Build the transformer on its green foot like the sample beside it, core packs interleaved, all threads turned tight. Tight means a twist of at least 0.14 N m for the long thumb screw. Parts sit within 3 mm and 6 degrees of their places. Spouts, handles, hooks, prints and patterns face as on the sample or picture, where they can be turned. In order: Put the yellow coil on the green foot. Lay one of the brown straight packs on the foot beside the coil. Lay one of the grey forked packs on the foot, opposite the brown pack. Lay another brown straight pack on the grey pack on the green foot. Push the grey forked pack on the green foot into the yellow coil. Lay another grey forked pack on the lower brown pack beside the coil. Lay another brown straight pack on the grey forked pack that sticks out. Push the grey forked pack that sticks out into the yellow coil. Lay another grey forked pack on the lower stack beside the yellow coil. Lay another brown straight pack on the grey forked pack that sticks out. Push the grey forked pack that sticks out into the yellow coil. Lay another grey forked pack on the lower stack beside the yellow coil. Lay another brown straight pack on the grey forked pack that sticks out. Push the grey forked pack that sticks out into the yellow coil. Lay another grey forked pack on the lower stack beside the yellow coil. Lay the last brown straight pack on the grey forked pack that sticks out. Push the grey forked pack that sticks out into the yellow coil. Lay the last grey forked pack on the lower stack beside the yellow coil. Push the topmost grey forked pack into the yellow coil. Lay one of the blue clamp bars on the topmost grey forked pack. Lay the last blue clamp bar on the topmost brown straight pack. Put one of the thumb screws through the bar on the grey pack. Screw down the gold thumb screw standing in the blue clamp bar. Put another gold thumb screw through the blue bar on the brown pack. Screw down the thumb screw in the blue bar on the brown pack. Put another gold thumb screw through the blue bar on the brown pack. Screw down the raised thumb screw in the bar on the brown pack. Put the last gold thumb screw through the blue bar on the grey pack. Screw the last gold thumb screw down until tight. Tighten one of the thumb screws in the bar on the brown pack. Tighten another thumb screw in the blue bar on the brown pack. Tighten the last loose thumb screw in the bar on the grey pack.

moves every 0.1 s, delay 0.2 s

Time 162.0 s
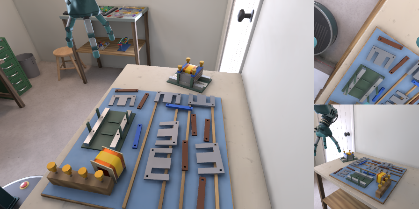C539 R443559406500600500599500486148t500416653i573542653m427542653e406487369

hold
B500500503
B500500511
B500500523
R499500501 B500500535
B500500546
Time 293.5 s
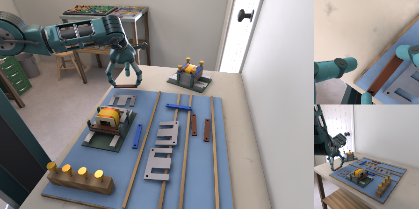C539 R466599416500600509497509400074t500476647i548528652m450529652e404536369

R499487455498507500500
R499487448498508500500
R499489447498508501500
R499494447497508501500
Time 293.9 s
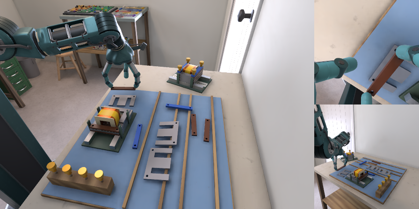C539 R466595404501600507490507401074t500476647i548528652m450529652e400538364

R500498451497507500500
R500504464498505500500
R500508478498503500500
R500507490
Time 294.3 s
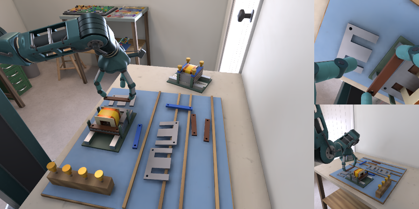C539 R465592384501600505480505402074t500476647i548528652m450529652e395539359

hold
hold
hold
hold
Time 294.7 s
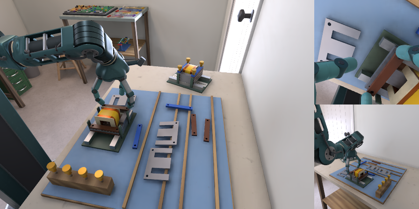C539 R465594376501600503477503403074t500476647i548528652m450529652e394539358

hold
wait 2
R500501499500503500500
R499502498500506501500
R499502496500505501500
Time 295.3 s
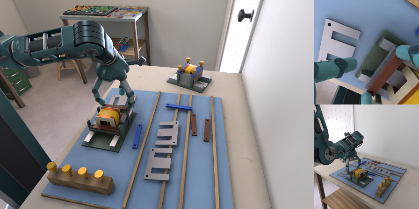C539 R465594376501600503477503403074t500476647i548528652m450529652e394539358

R499501494
R500501495
R501500498
R500500499500497500500
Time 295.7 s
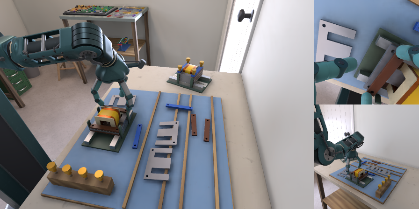C539 R465595374501600503471503404074t500476647i548528652m450529652e393540358

R499500499500495500500
R499500498500495500500
R499500499m535480492
hold
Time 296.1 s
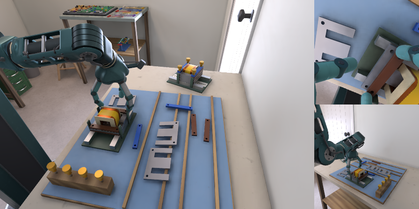C539 R464595374500600503475503403074t500476647i548527652m450529652e394540358

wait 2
R500500500t500498501i468481492m533481493
Rt500487504i479488497m522487498
Rt500472505i496498500m506496500
Rt500467504i504503500m498501500
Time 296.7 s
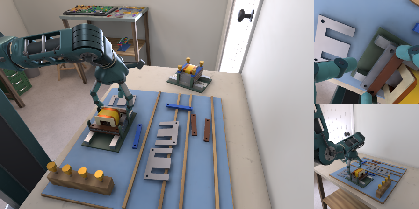C539 R464595374500600503477503403074t500476647i547527652m450529652e394539357

Ri505503500
Ri506503500m497502500
Ri503502500m498501500
hold
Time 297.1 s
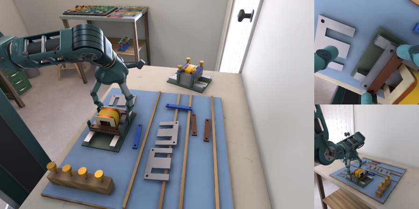C539 R464595374500600503477503403098t500443653i550529652m449529652e394539357

hold
hold
R500493501492500501500t500496500i503502500m497502500
R500487500484500503500t500492500i507504500m493504500
R498488494475500506500i507504500
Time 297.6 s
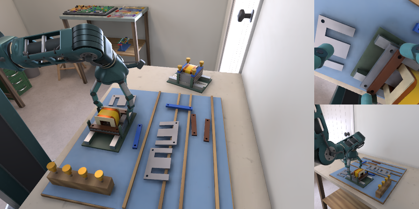C539 R464595374500600502477502403104t500440653i553530653m448530652e394539357

R495495484471499507500
R493501473476499506500i501501500
R492504466485500503500t500499500
R493504470493500501500
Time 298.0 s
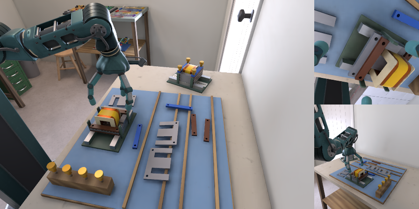C539 R463591368493594468479467408119t500432653i559534653m441534653e398539361

R495502479
R497500486
R497500488
R498500489t500501500
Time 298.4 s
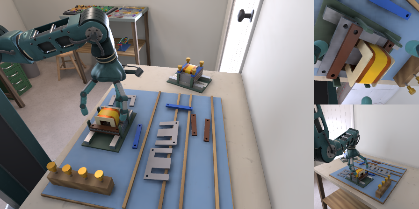C539 R460592357491591459480458411120t500431653i559534653m441534653e397539360

R498500490
R498500492
R498500493
hold
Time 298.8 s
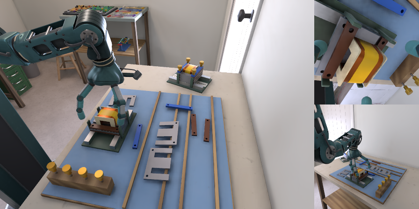C539 R459592353491591459480458411120t500431652i559534653m441534653e395539359

Rt500502500
hold
hold
R502493506t500501500i496498500m504498500
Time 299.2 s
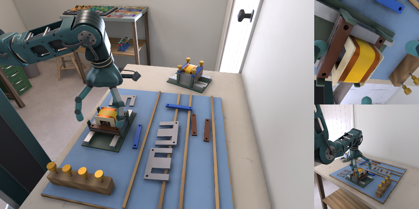C539 R459592352491591459480458411120t500431652i559534653m441534653e395539358

R503485512501500500500t500500501
R503473515505500499500t500499500i496498500m504498500
R502468515509500498500t500502500
R503480528512498498500t500511500i488493500m512493500
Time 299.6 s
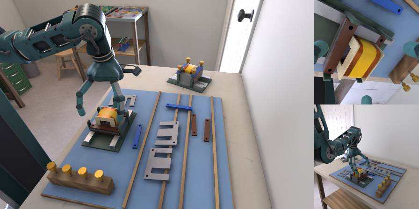C539 R460588355491591460480459411115t500432653i556532653m444532652e396539359

R504500542513496498500t500504500i498499500m502499500
R505513551512495498500t500502500i497498500m503498500
R505519552512495498500t500499500i504502500m496502500
R505522552513495498500
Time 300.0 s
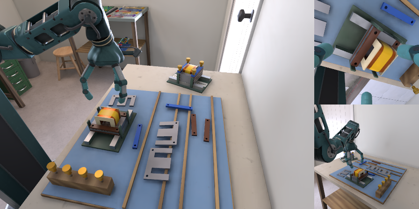C539 R461582366495596473481473406100t500439653i549528653m451528653e397539360

R504524550513495498500
R504526546512495499500
R504527541511496499500
R503525530508497499500
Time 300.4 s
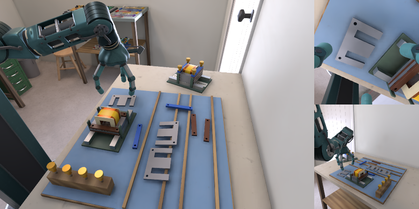C539 R463592390499600492489492401106t500438653i553530653m447530653e398539363

R502520518505498499500
R501511507
hold
hold
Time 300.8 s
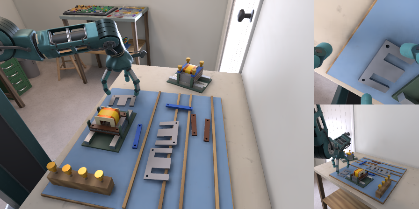C539 R465601401500600501493501400106t500438653i553530653m447530653e400538365

hold
R500500500
R500502500
R500505500
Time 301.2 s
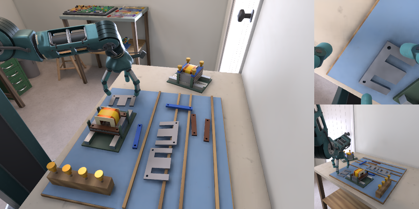C539 R465601401500600501493501400106t500438653i553530653m447530653e400538365

R500507500
R500507500
R500506500
R500504500501500500500
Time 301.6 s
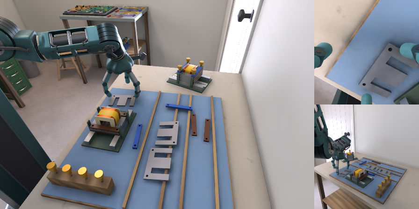C539 R465603401500600501493501400106t500438653i553530653m447530653e400538365

R500503500t500508500i496498500m505497500
R500502500t500514500i491495500m509495500
R500502500i490494500m510494500
Ri490494500m510494500
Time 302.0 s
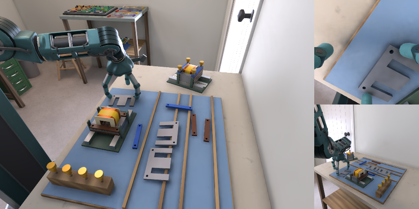C539 R465605401500600502493502400104t500439653i552530653m448530653e400538365

Rt500503500i500500499m499500500
Rt500503500i500500499
Rt500504499i500500499
Rt500504499i493496500m507496500
Rt500512498i482490499m518489498
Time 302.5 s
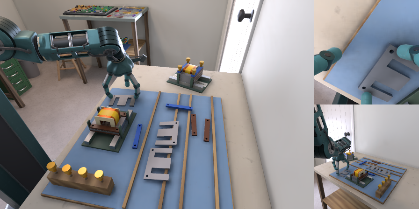C539 R465605402500600502492502400091t500452653i549528652m450529652e401538365

Rt500520495i471483495m530483494
Rt500521494i466481492m535480492
R499501500t500513496
R499500500t500504499
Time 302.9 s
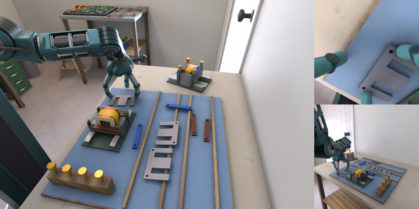C539 R465605402500600502493502400082t500465650i548528652m450529652e401538365

R499498500
R500496500
R500493500
R500490500
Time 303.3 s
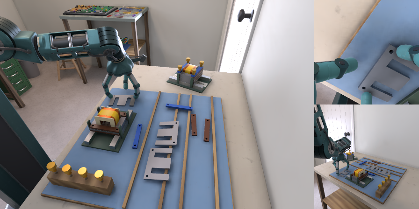C539 R464605401500600502493502400074t500477647i548528652m451528652e400538365

R500489500
R500489500
R500491500
R500495500
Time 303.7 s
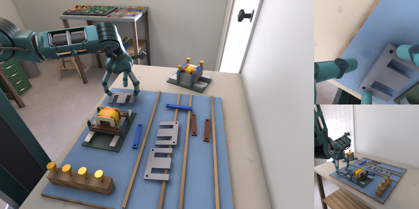C539 R464602402500600502492502400074t500477647i548528652m451528653e400538365

hold
hold
hold
hold
hold
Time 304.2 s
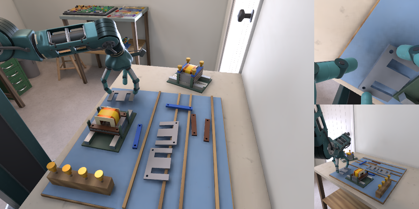C539 R464600402500600502493502400074t500477647i548528652m451528653e400538365

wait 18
R498498500
R490492500499499499500
R481485499500495498500
R472477495502485492500
R470472490504475485500
R479474486504469478500
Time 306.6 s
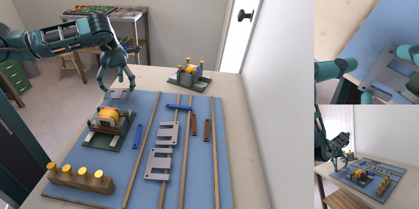C539 R460596401502600503498503400074t500477647i548528652m451528653e396539364

R491480484502467473500
R499486480498466471500
R501489476492466472500
R501490471485467474500
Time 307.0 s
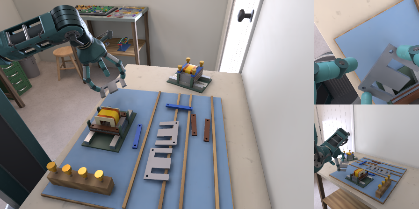C539 R453586396532594514541500409074t500477647i548528652m451528653e380541359

R499492466479468476500
R498493461474468480500
R498495458470469483500
R498496456467470487500
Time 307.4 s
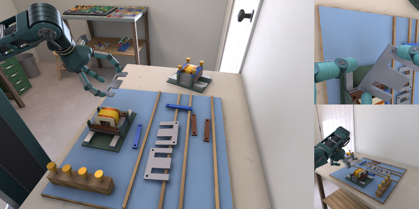C539 R453582383556581516571462441074t500477647i548528652m451528653e370541357

R498498454465471491500
R498499453464471495500
R497501453464471499500
R496502452465470503500
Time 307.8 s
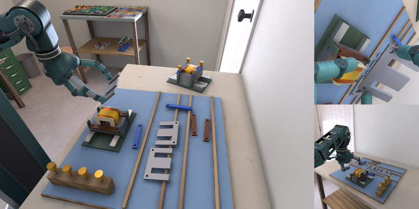C539 R452581365564576507576435499074t500477647i548528652m451528653e365540357

R496504453467469508500
R496506454471467513500
R496508457476466518500
R496511462484465523500
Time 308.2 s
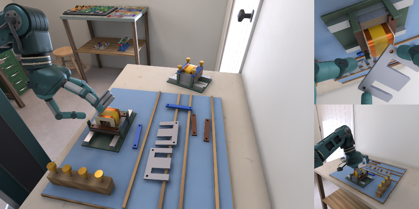C539 R450582345558582498567455559074t500477647i548528652m451528653e364540358

R499515467492466527500
R505522473499470528500
R511526479504475526500
R515523487505484518500
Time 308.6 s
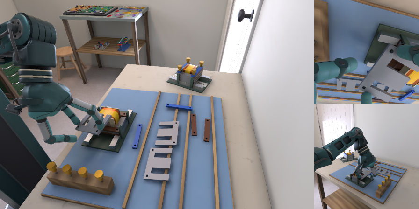C539 R448588330527596504538486591074t500477647i549528652m451528653e373541359

R515516493503492509500
R509508498
R503501500501500500500
hold
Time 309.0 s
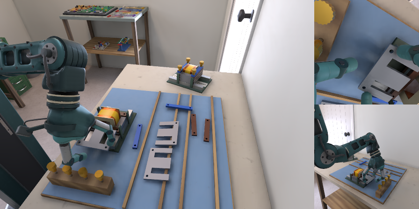C539 R453597326503599512522488597074t500477647i549528652m451528653e390540354

R500499500
hold
hold
hold
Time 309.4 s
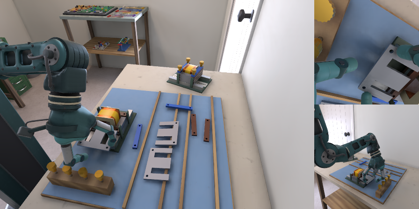C539 R453597326503599513522487597074t500477647i549528652m451528653e392540354

hold
R499500501499502500500
R499501502499503501500
R500501504499503501500
